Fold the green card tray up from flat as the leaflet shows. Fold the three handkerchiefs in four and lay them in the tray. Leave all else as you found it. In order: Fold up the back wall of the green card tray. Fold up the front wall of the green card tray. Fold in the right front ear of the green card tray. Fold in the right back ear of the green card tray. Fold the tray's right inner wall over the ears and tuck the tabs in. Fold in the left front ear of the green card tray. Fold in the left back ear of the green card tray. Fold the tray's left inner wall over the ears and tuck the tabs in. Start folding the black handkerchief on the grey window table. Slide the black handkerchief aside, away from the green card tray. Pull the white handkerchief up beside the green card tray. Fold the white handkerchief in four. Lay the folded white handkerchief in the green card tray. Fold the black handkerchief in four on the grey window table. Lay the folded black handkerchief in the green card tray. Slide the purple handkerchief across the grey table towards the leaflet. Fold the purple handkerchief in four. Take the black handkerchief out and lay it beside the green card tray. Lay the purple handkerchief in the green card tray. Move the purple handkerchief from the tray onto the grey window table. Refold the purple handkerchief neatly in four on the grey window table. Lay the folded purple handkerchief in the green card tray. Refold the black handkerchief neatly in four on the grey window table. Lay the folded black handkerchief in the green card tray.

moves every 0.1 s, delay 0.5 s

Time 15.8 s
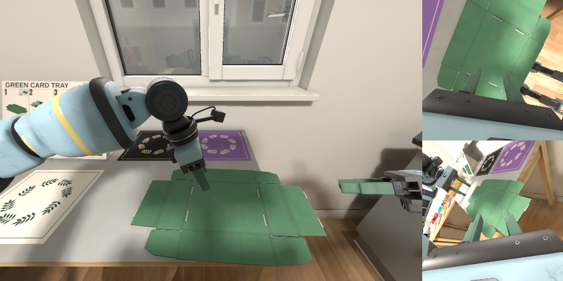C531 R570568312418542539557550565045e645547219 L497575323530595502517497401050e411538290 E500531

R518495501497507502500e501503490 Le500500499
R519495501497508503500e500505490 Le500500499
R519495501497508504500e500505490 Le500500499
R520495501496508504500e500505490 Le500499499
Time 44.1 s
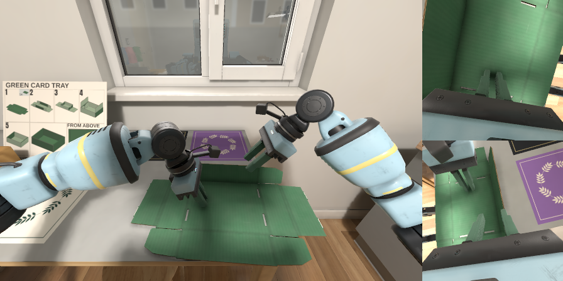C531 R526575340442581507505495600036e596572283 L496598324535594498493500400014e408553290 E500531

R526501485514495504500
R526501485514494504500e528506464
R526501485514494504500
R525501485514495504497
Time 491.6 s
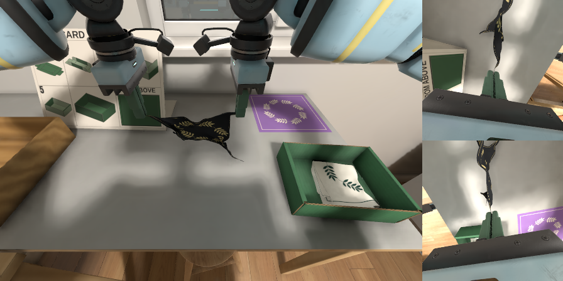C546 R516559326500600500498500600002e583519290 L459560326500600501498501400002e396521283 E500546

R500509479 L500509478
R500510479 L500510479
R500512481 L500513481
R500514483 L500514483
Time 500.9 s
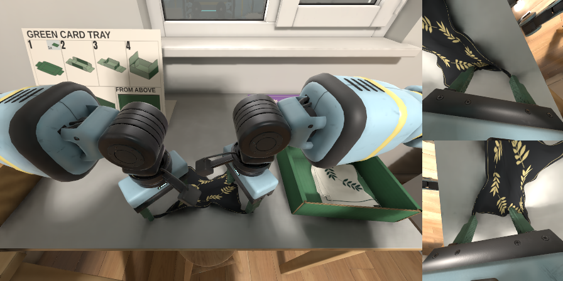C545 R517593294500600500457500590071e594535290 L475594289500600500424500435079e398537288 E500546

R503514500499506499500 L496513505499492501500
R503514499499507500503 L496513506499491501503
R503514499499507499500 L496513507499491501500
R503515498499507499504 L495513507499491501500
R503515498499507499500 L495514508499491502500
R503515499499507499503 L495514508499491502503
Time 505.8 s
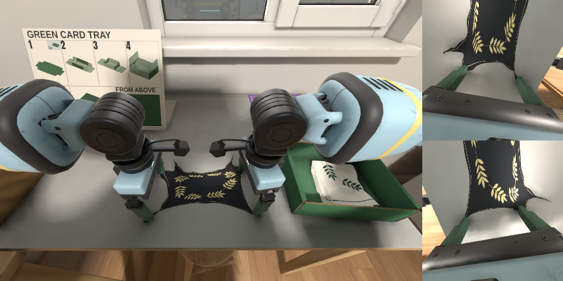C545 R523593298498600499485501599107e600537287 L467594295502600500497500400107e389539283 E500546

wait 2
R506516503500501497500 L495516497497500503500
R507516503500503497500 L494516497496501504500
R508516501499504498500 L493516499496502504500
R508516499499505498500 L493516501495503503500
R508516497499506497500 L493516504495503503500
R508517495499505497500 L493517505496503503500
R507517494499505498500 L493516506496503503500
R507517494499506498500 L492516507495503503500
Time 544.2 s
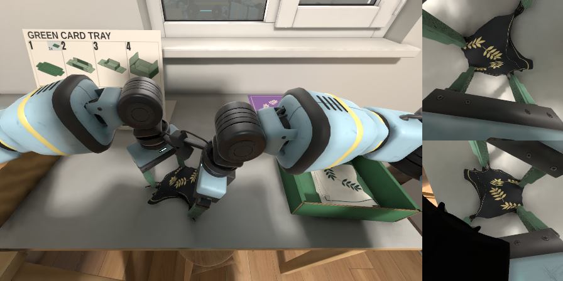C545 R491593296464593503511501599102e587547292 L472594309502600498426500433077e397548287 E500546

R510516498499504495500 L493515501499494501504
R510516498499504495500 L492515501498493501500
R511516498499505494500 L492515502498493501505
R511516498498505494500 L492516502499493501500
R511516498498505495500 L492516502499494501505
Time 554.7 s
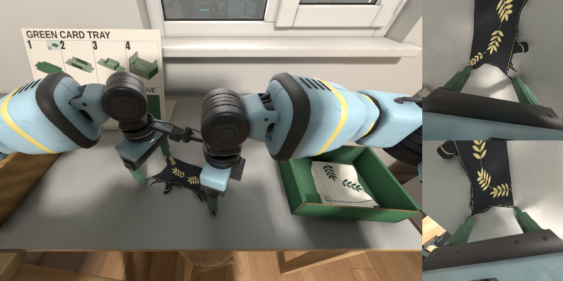C546 R505593297501600497536502593088e581540293 L463594313500600499459499409091e392548284 E500546

R499500500500501500500
hold
hold
R500503503501502500495 L501503502501497499486
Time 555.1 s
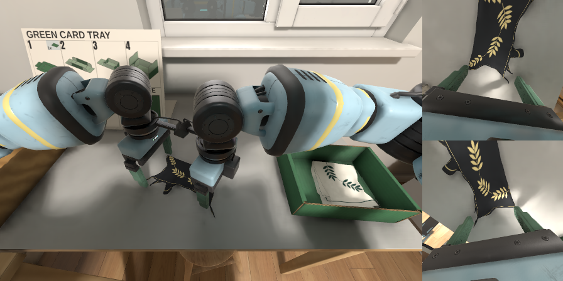C546 R502590297500600497549503587090e578538294 L465591312499600497465497407103e394547285 E500546

R499506505502503500500 L502506504502494498500
R499508504501502500500 L501509503502496498500
R500509502 L501509502
R500506501 L500506501
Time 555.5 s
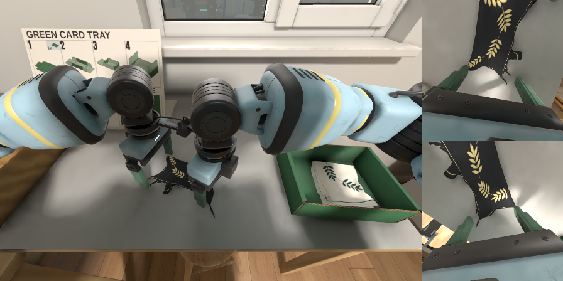C546 R501589297499600497552503585090e578538294 L465591311498600497467496406103e395547286 E500546

hold
hold
hold
R500502500 L500503500
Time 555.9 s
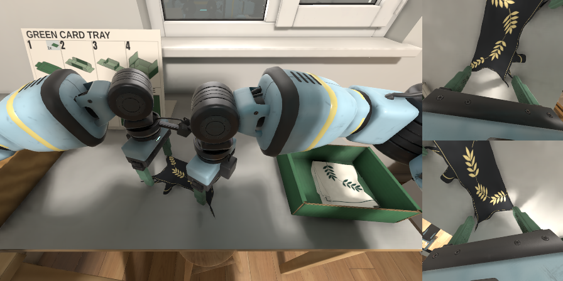C546 R501591298499600499554501584085e578539294 L466592312500600499471499404089e394548285 E500546

R500505500 L500505500
R500507500 L500508500
R500509500 L500510500
R500510500 L500512500
R500512500 L500513500
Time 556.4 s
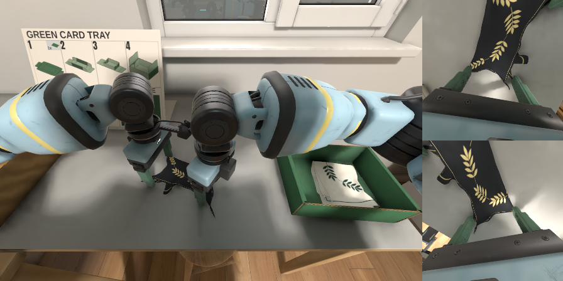C546 R501593299499600499554502584085e578540294 L466594313500600499471500404089e394549285 E500546

hold
R500513500
L500514500
hold
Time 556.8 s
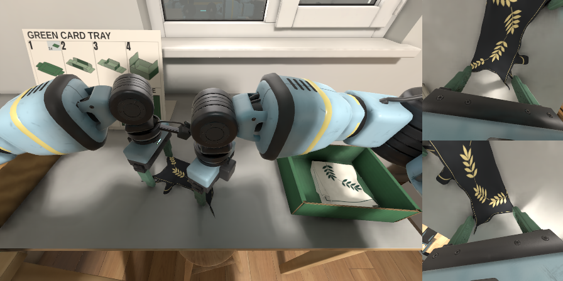C545 R501594299499600500554500584086e578541295 L466594313501600500471501404089e394549285 E500546

hold
R501513500
R501514500498499500500 L499515500499501501500
R502515499498497500504 L498515500499503501504
R503515497498495499500 L497515500498504501500
R503515496498494499505 L495515500498505500503
R503515496498494499500 L495516500499505500500
R503515496498494499504 L495516500499505501503
R503515496498494499500 L494516499499505502500
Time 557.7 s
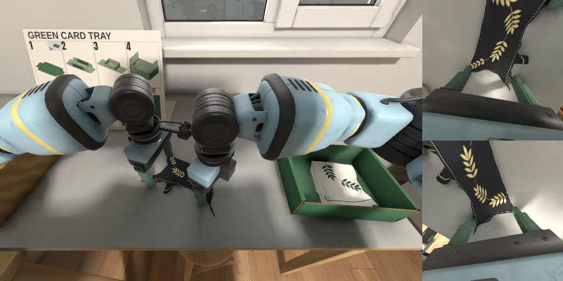C545 R501594300499600500554500584086e578541295 L466594313500600501471501404090e394550286 E500546

R504515496498494499504 L494516499499505501504
R504516495498494498500 L493516499499505501500
R503516495498495498503 L493516499499505501503
R503515494498494498500 L493516499499505502500
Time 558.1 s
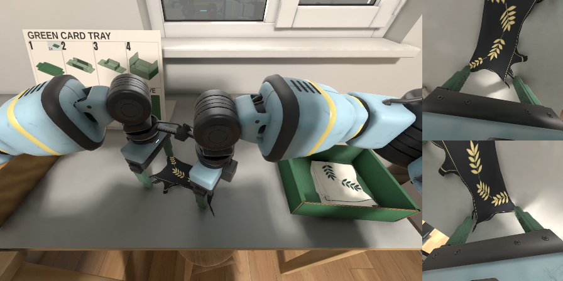C545 R501594298498600500547500588095e578541295 L465594313501600500465501406096e393550285 E500546

R504515494498494498504 L493516499499504502503
R504516494498495498500 L493516499499504502500
R504516495498496498500 L493516499499504501500
R503516495498496498500 L493516499499503501500
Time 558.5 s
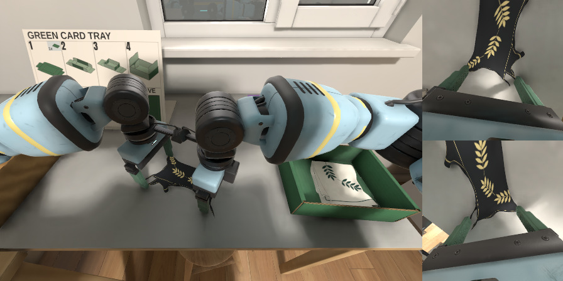C545 R501594297498600501541500591100e579541295 L464594313501600500459501409101e392550285 E500546

R503515496
L495516500499501502500
hold
hold
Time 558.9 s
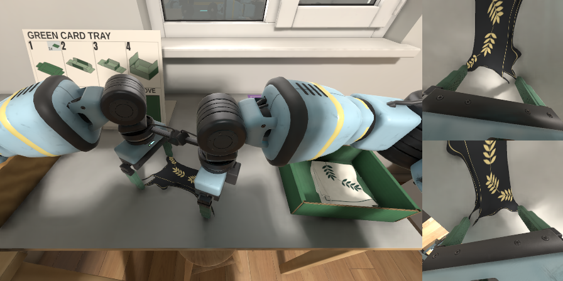C545 R502594296498600500535500594106e580541294 L463594313501600500454501411106e391550284 E500546

hold
R503514496498498498500 L494515500499501502500
R503514495 L493514500499502502494
R503513495498497498500 L493514501499503502500
R503513496 L495514502499503501497
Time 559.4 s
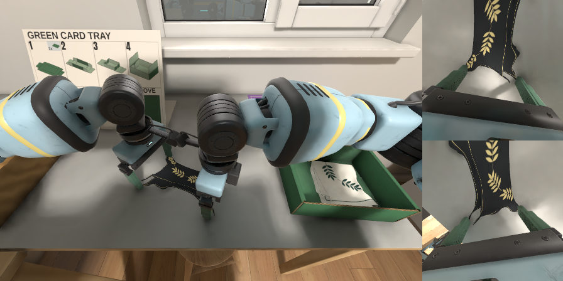C545 R502594295498600500532500595106e580541294 L462594313501600500451501413106e390550283 E500546

R503513497498498498500 L496513503499503501500
R503513498
hold
R503513498498499499500
hold
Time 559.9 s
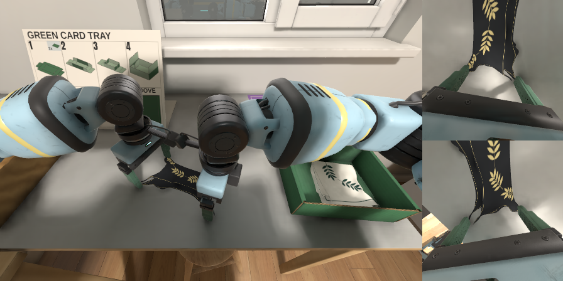C545 R503594294498600500530500595106e580541294 L461594313501600500449501414100e390550283 E500546

L497513501499500502503
L497513501499500502503
hold
hold
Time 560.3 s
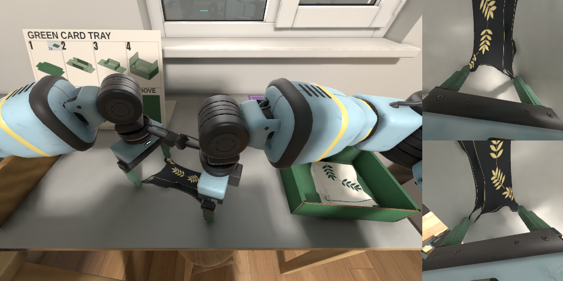C545 R503594294499600500529500596106e581541294 L461594313501600500447501415097e390550283 E500546

R502509499 L497510501
R503503498498499498497 L497506501
R504496498498500498496 L499499502499500501500
R505489498499502499490 L501492503499500501490
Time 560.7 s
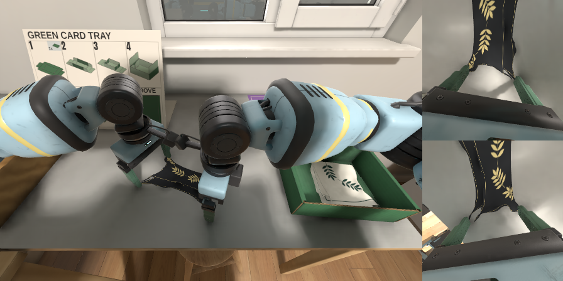C545 R503594294498600500529500596106e581542294 L461594313501600500447501415100e390550283 E500546

R507485496499507500484 L504487504500499501489
R510487495499511500474 L506485504500497501477
R512490494500514499500 L509486506500496501500
R514491494500515499477 L511486509500495500483
R515493493500515500500 L511489509500495500500
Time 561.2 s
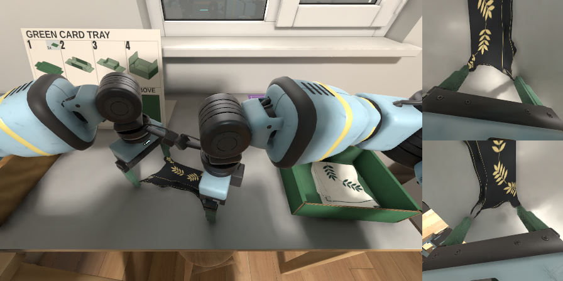C546 R504592293500600499529501596096e581541293 L461593313501600500447500415100e390549282 E500546

R514494493500515500487 L511490509500495501491
R511495494499513499500 L510492508500496501500
R509496496499509499500e508494497 L507494506500497500500
R505498498500505500500 L503497504
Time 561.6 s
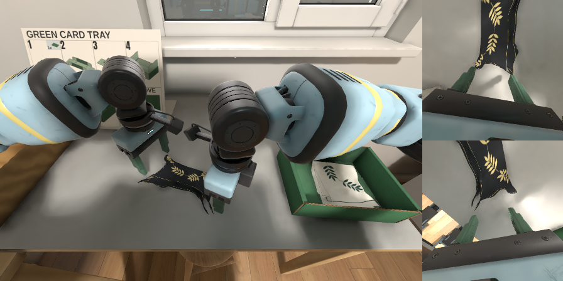C546 R509587291500600499545501589061e585538293 L464587315499600499450499413067e394546285 E500546

R502500499 L501499501
hold
hold
hold
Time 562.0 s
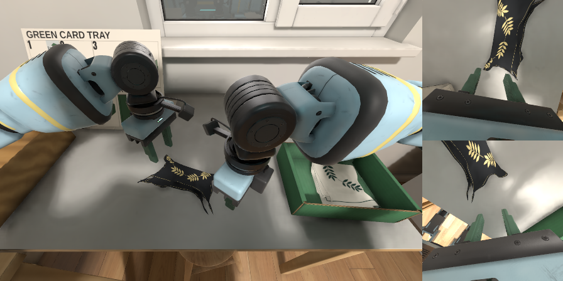C546 R514584288501600498562501578040e590536291 L468583319499600499456499410050e399544288 E500546

hold
L500501500
hold
L500501500
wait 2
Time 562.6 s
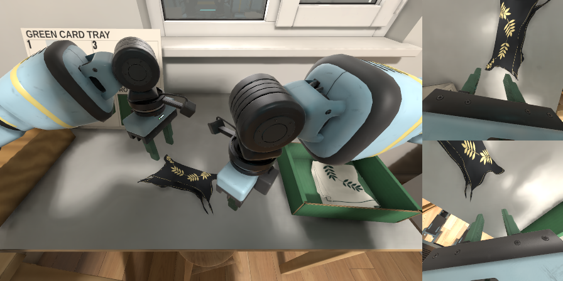C546 R515583287501600498564501577040e592535290 L469582319499600499457499410050e400543288 E500546

R497501499500502500500 L494500500500500500503
R494502498500505500497 L486499500500501500510
R491502498500508500500 L478497500
R489503497500510500500 L472496500500501500506e479496488
R488503497500510500500 L470495499500502500500e477495486
R488503496501510500500 L470495499500502500507
R488504496501511500500 L470496499500502500500
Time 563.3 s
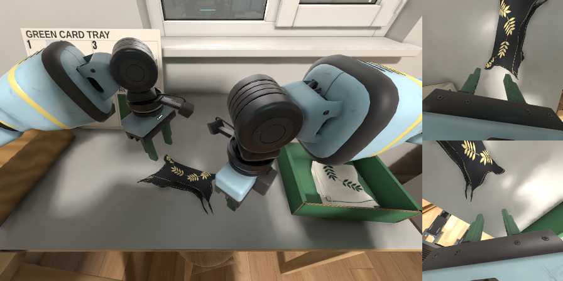C546 R514584287500600498566501575040e591535290 L467582319499600499457499410059e399543288 E500546

R488504496500511500497 L470496499500502500507
R488503497500511500500 L470496499500502500500
R488503497501511500500 L470496500500502500506
R488503496501510500500 L470496500
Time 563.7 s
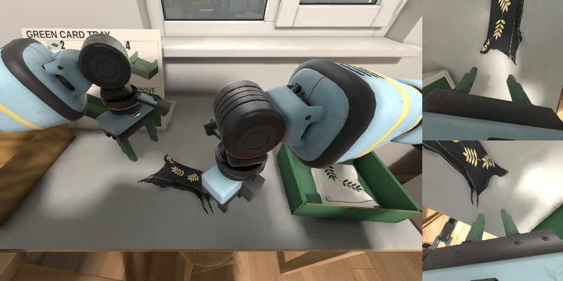C546 R510585286500600498576501565037e587535292 L455580319499600500455499411073e391542283 E500546

R489503497500510501500 L471496500500501499504
R491503498500509501500 L477497499500502499500
R494502498500506500500e494498501 L483497500
R497501499500503500500e495495500 L491498500
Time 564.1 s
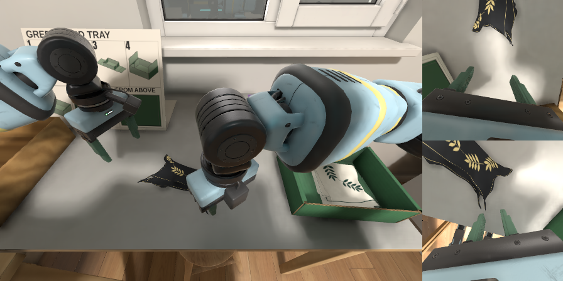C546 R504586284501600499586500551034e581535293 L442579319499600500452500412086e382542277 E500546

Re499499500
hold
hold
hold
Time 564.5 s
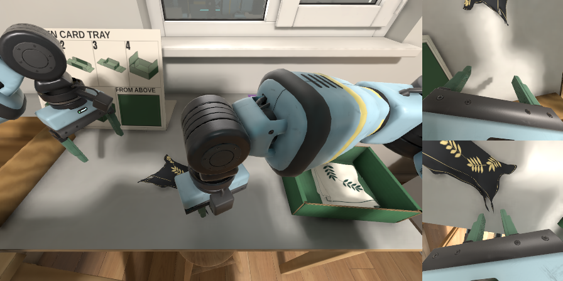C546 R500588283500600500592500540034e577535294 L432577319500600500450500413090e375542270 E500546

R499504499500500500497
R499509498500500500496
R499511498
R500510499
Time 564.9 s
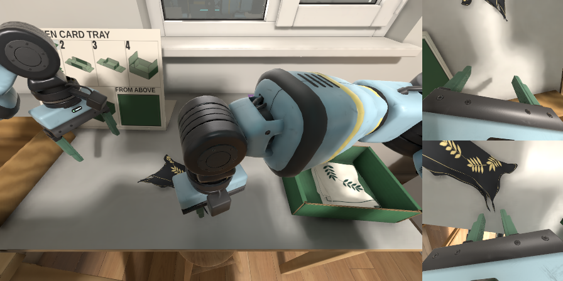C546 R500588283500600500593500537034e576535294 L430577319500600500450500413090e374542269 E500546

R500506499
hold
hold
hold
hold
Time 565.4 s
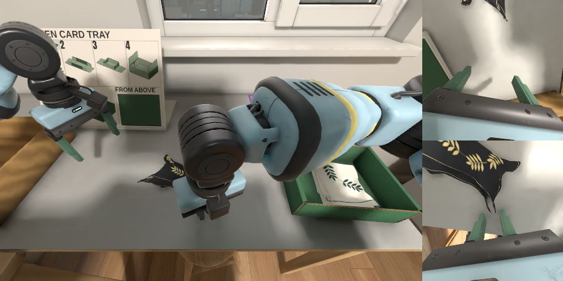C546 R499591282500600499593500537030e575536294 L430577319500600500450500413090e374542269 E500546

hold
R500501500
R500501500501500500494
R500501500
R500501500500500500494
hold
R500501501500500500494
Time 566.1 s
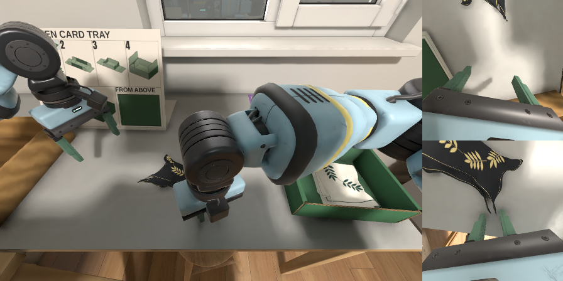C546 R499592282500600500593500537030e575537294 L430577319500600500450500413090e374542269 E500546

hold
R500501500500500500496
hold
R500501500500500500497
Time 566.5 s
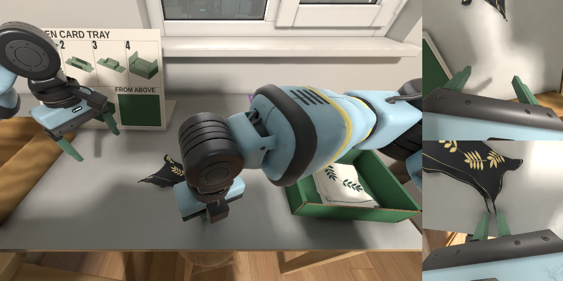C546 R499593282500600500593500537018e575537295 L430577319500600500450500413090e374542269 E500546

R500502500
R500502500500500500506
hold
hold
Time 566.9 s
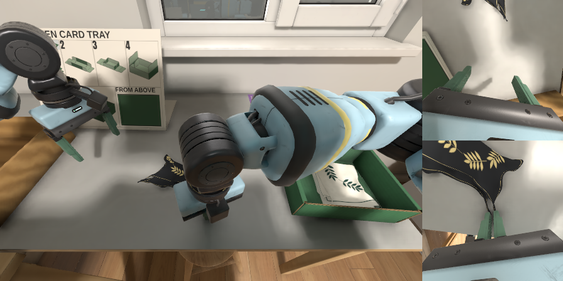C546 R499593282500600500593500537007e575538295 L430577319500600500450500413090e374542269 E500546

hold
hold
hold
hold
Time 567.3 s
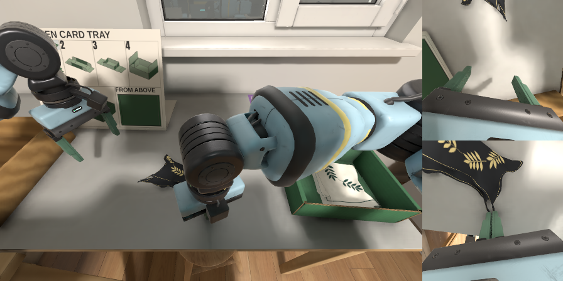C546 R499593282500600500593500537002e575538295 L430577319500600500450500413090e374542269 E500546

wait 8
R500501500
hold
hold
R500502500
hold
hold
hold
hold
R501501500
hold
R500502500
hold
hold
R500501500
hold
hold
R500502500
hold
hold
hold
R500501500
hold
hold
R500502500
hold
hold
R500501500
hold
hold
R500502500
hold
hold
R500501500
hold
hold
R500502500
hold
hold
hold
R500501500
hold
hold
hold
R500497501
R499491503
R497485505500500500495
R496481506500501500500
R494479507500504502500
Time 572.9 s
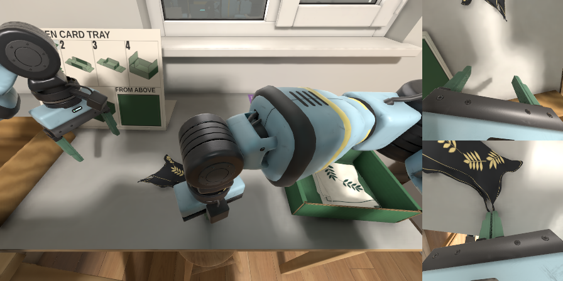C546 R499593282500600500593500537002e575538295 L430577319500600500450500413090e374542269 E500546

R493480508500509504500
R491482508500512505500
R488483509501513505500
R486484510501513506500
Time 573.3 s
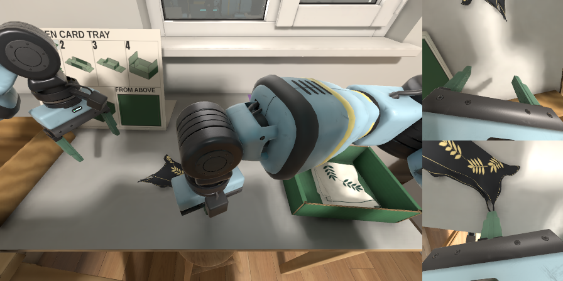C546 R498589284500600500593500537000e575536294 L430577319500600500450500413090e374542269 E500546

R484485510500514507500
R483488511499514506500e494495500
R482490511499513506500e493494500
R481492510499513506500 Le499497499
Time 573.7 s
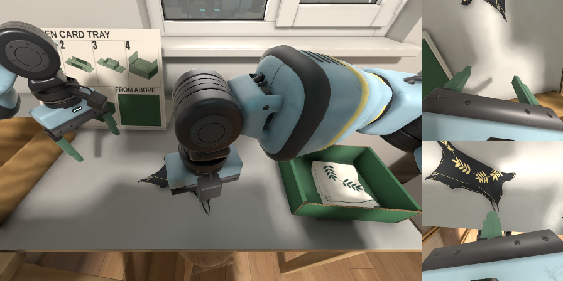C546 R495580287494600501597505524000e575533294 L430577319500600500450500413090e374542269 E500546

R480494510499513507500
R479496510499513507500
R479499510498513507500
R478502509498513507500
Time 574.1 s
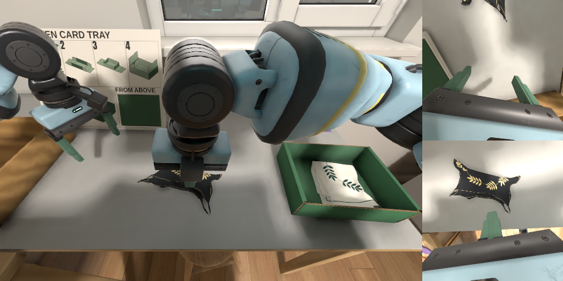C546 R488575292486599503599514504000e572530294 L430577319500600500450500413090e374542269 E500546

R478504508498513507500
R479506508498513507500
R480508507497513506500
R481510506497512506500
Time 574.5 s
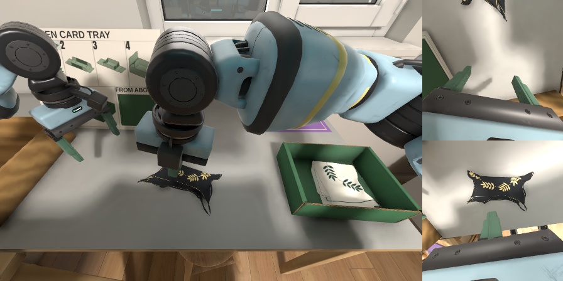C546 R479572296477597504596523484000e569530294 L430577319500600500450500413090e374541269 E500546

R482511505497511507500
R486510504497509506500
R490508503498507504500e496503500
R494504502e497500500
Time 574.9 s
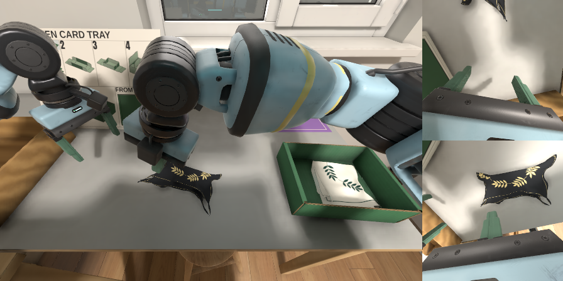C546 R470574300468595506588532464000e564533295 L430577319500600500450500413090e374541269 E500546

R498500501500501501500e499500500
R500500500
hold
R501500499500500500510
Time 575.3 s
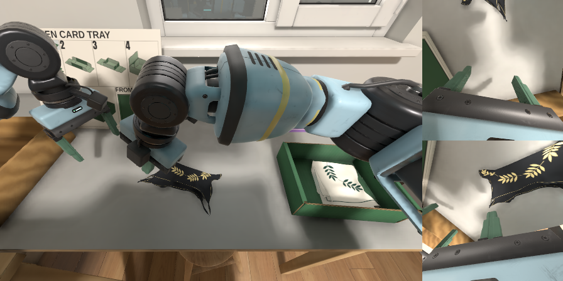C546 R463578302461592507578537450000e561537295 L430577319500600500450500413090e374541269 E500546

R504500498501497498506
R509500496501494497504
R514501493501490495500
R518501490502487494505
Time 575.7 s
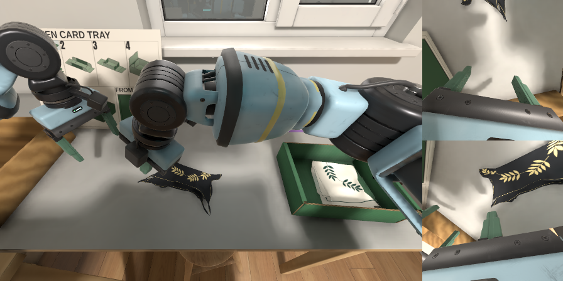C546 R462579302460592507577537448000e560538296 L430577319500600500450500413090e374541269 E500546

R520501489502485493500
R520501490502485493505
R520501490502486493500
R520502490502486493504
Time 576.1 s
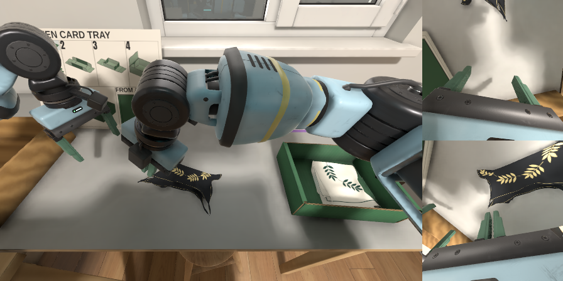C546 R465579301463593506581536453007e561537296 L430577319500600500450500413090e374541269 E500546

R520502490502485493500
R520501490502486493505
R521501490502486493500e508493499
R520501490502486493505e507493499
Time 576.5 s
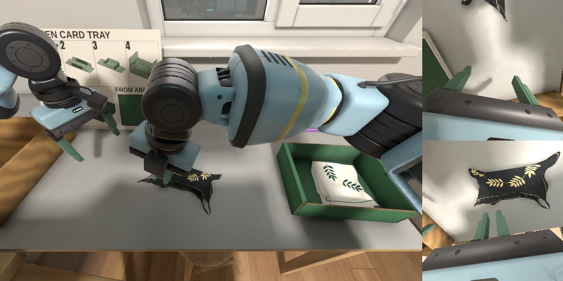C546 R473580297471596502592528473016e565536295 L430577319500600500450500413090e374541269 E500546

R520504490502486493500e507497499
R521507489501486493500e509499499
R523514488501488492500e507500499
R524518487501490492500
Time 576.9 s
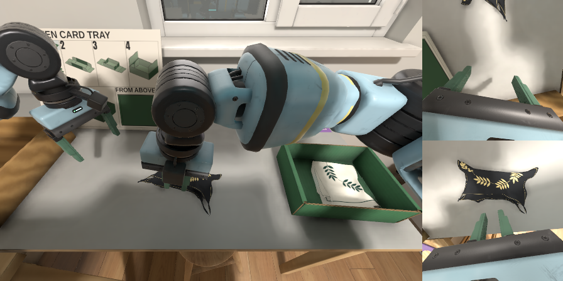C546 R482580292481598500598519495025e568535295 L430577319500600500450500413090e374541269 E500546

R520518489500493494500
R514515491500496495500
R508509495500498497500
hold
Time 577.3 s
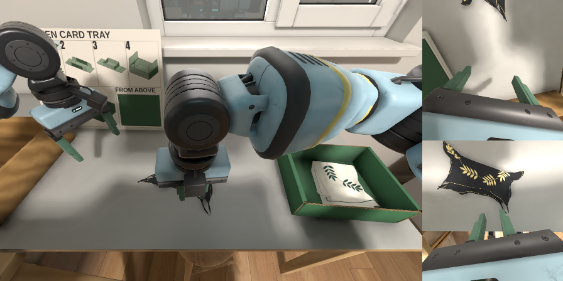C546 R490582288490599500599510514030e572533295 L430577319500600500450500413090e374541269 E500546

hold
R500500500
R500501500
R500506499
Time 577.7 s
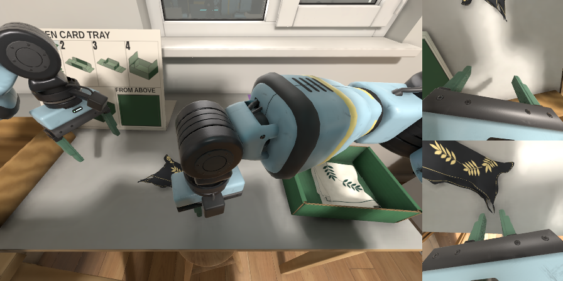C546 R499590283500600500597500525030e575535294 L430577319500600500450500413090e374541269 E500546

R500509499
R500507499
hold
hold
hold
